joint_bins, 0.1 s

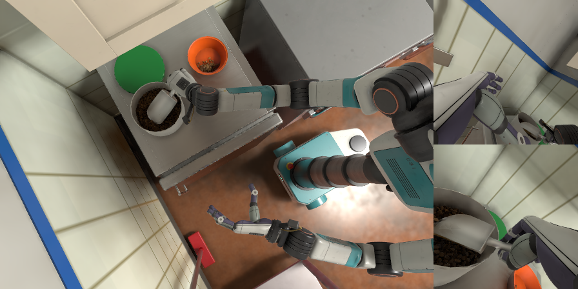R joints 9 21 22 89 -24 -72 47, 437 -594 121, 1 -26 -97, 35 -91 24, 5, tips 15 37 121, 23 59 122, 6 56 122, -8 28 64, -17 31 56. L joints 19 9 -40 109 33 -35 65, 470 -168 317, 0 -96 -26, -99 3 -13, 93, tips 20 20 118, 24 -117 111, 5 -107 122, -13 -105 120, -28 -102 98. Torso joints 591. Camera 478 -232 1207, -6 -10 -99, -87 50 0

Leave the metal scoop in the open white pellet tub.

128 128 128 127 128 129 129 0 128 128 128 128 128 128 128 128 128 128 128 128 128 128 128 128 128 128 128 128 128 128 255 128 128 128 128 128 128 128 128 128 128 128 128 128 128 128 128
